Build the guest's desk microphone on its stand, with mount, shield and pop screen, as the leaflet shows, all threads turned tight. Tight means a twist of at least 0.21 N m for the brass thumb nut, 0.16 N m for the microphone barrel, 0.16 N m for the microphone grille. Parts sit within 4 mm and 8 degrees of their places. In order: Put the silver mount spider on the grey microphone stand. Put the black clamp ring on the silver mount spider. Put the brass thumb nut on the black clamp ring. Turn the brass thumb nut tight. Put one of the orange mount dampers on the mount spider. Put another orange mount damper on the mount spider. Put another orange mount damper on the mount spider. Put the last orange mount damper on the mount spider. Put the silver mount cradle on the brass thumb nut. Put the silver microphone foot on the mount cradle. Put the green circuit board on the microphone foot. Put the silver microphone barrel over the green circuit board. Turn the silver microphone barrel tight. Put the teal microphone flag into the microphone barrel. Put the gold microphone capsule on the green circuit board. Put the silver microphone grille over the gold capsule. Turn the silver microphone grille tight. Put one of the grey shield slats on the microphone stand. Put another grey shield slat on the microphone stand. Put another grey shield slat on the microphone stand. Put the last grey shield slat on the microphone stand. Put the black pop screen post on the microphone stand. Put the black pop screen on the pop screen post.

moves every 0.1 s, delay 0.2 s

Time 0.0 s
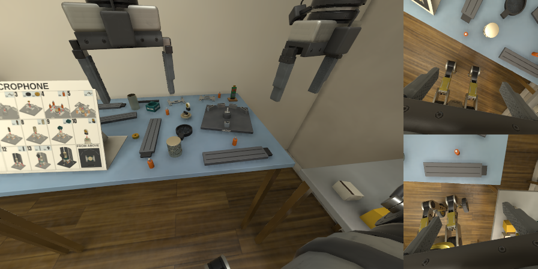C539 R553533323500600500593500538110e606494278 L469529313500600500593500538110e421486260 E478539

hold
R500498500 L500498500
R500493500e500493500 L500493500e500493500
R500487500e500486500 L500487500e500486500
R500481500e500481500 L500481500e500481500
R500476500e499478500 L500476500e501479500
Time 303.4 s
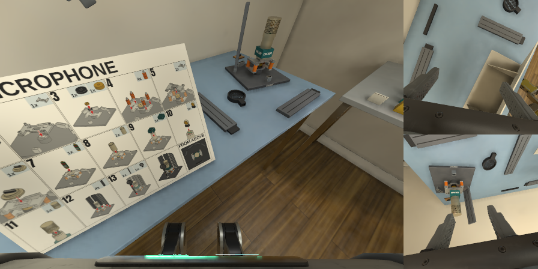C550 R599504355454571553424499435059e615500264 L440511338522595523570500429110e392494273 E500550

L457533506505500495500
L458535506505500495500
L458535506505500495500
L458535506505500495500
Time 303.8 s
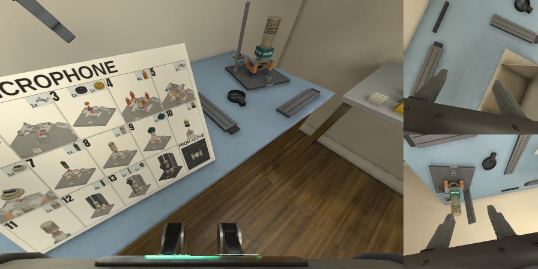C550 R599504355454571553424499435059e615500264 L421525340530590530570500429082e380507264 E500550

L458535506505500495500
L458535506505500495500
L459535506505500495500
L459536506505500495500
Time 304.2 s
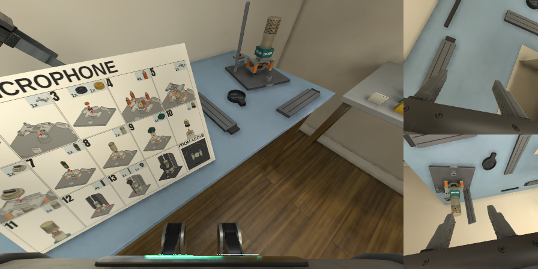C550 R599504355454571553424499435059e615500264 L402541343538585536570500429082e374518256 E500550

L460537505505499495500e498507494
L460538505505499496500e499506498
L461537506506500496500
L463538505505500496500
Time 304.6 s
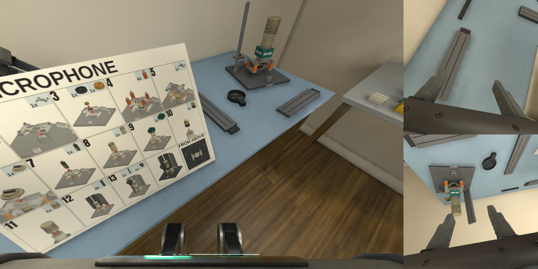C550 R599504355454571553424499435059e615500264 L384557345544579542570499429082e372524252 E500550

L466534505504500496500
L474525504503500497500
L483516503502500499500
L492507501501500500500
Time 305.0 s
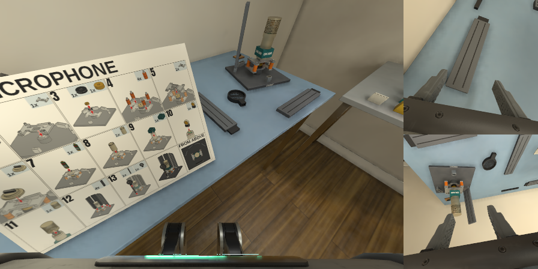C550 R599504355454571553424499435059e615500264 L368573348549572548570499429082e373528257 E500550

hold
L500500500
hold
L500501500
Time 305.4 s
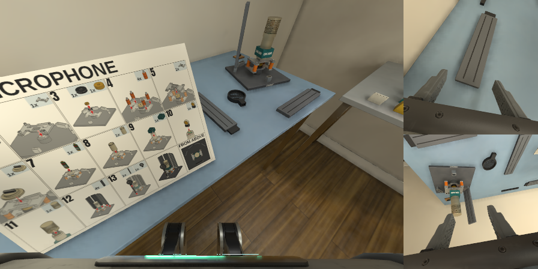C550 R599504355454571553424499435059e615500264 L363577348550571549570500429082e375530261 E500550

L502504502
L504509504
L506516506
L506521507
L506520506
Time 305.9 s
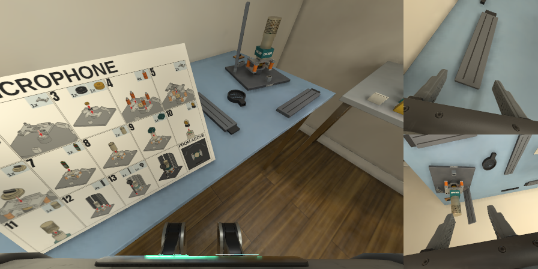C550 R599504355454571553424499435059e615500264 L364579349550571549570500429082e375531262 E500550

L505516505e503510504
L503511503e502509502
L501507502
hold
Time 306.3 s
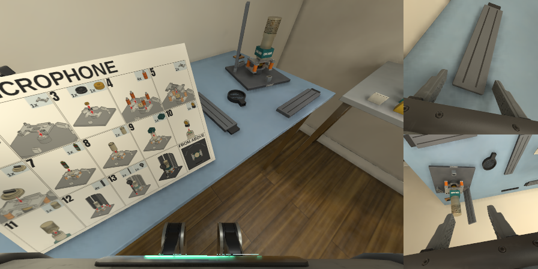C550 R599504355454571553424499435059e615500264 L367587352550571549570500428082e377535265 E500550

hold
L501500500500500500467
hold
hold
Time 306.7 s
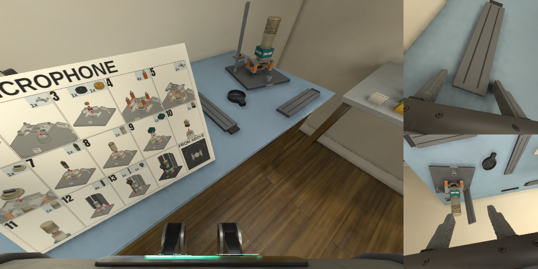C550 R599504355454571553424499435059e615500264 L367589352550571549570500429082e377536265 E500550

hold
hold
hold
L500496500
L499491500
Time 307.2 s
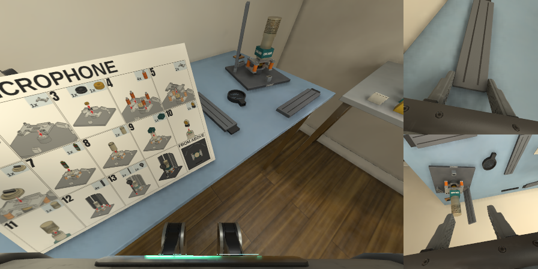C550 R599504355454571553424499435059e615500264 L367589352550571549570500429057e377536265 E500550

L500482500
L500472500
L500462500
L500454500501500499500
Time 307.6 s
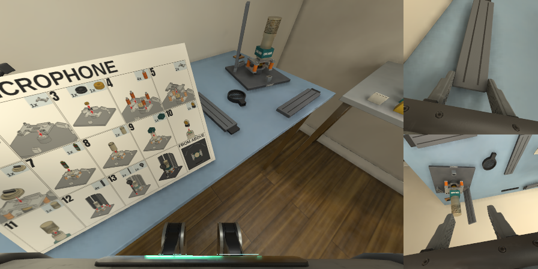C550 R599504355454571553424499435059e615500264 L367583352550571549570500429057e376534264 E500550

L500449500
L500447500
L501448501
L501453500e505480506
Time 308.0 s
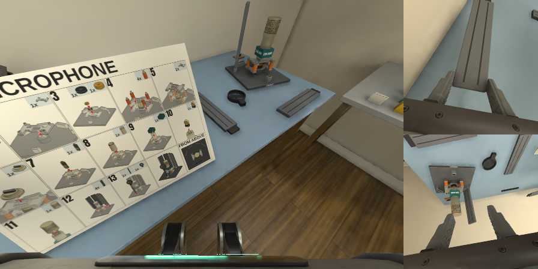C550 R599504355454571553424499435059e615500264 L367563352550571550570500429057e375528262 E500550

L501465500
L500477500
L500489501
hold
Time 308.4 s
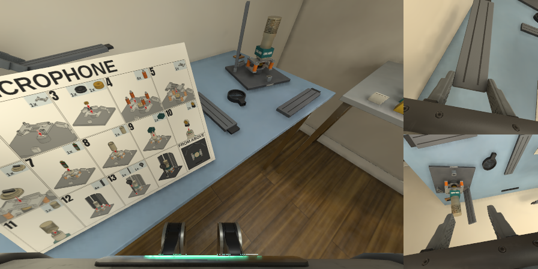C550 R599503355454571553424499436059e614500264 L367545352550571550570500429057e377521265 E500550

hold
hold
R500499500 L500499500
R500495500e501494499 L500495500e500494500
R500488500e501488499 L500488500e500488500
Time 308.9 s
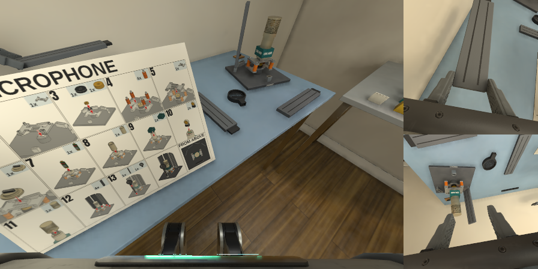C550 R599503355454571553424499435059e615500264 L367543352551571550570500429057e378519266 E500550

R500483499e501482499 L500483500e500483500
R501479500e499480501 L500479500e500480500
R500474500e497477502 L500473500e501477501
R500476500e498478502 L500475500e501479501
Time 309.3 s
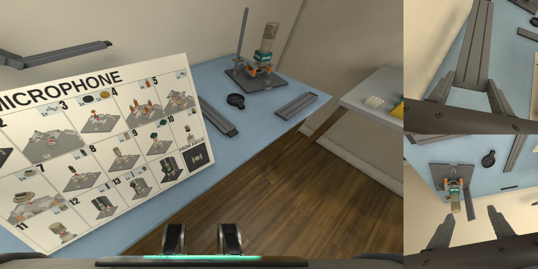C550 R599503355454571553424499435059e615501264 L367543352550571550570500429057e378521266 E500550

R500479500e500480500 L500480500e500480500
R500481500e501480499 L500481500e500480500
R500480500e500480500 L500479500e500480500
R501479500e500480500 L500479500e500480500
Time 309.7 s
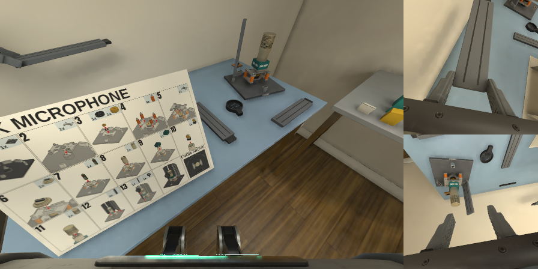C550 R599502355454571553424499435059e614500265 L367542352550571550570500429057e378520266 E500550

R500479500e500479500 L501479500e500479500
R500481500e501480499 L500480500e500480499
R500479500e500479500 L500479500e500479500
R500479500e500479500 L500479500e500479500
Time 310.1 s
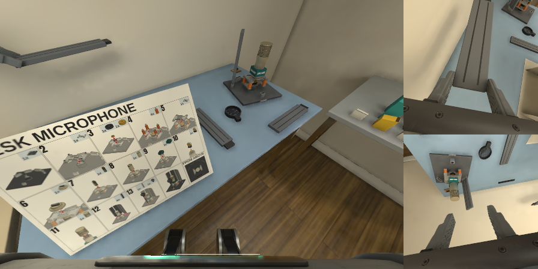C550 R599502355454571553424499435059e614500265 L367542352551571550570500429057e378520266 E500550

R500479500e500479500 L500478500e500479500
R500480500e500479499 L500479500e500480499
R500481500e501480499 L500481500e499480499
R500480500e501480500 L500480500e499480499
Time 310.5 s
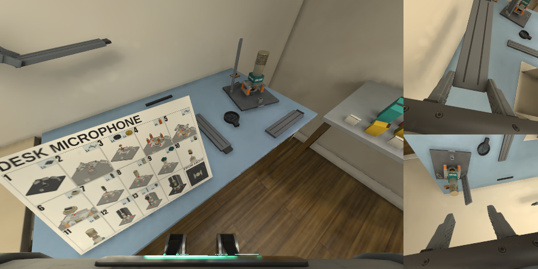C550 R599502355454571553424499435059e614500265 L367542352550571550570500429057e378520266 E500550

R500481500e501480499 L500481500e499480499
R500485500e502482498 L500485500e499482498
R500491500e502489498 L500490500e499488498
hold
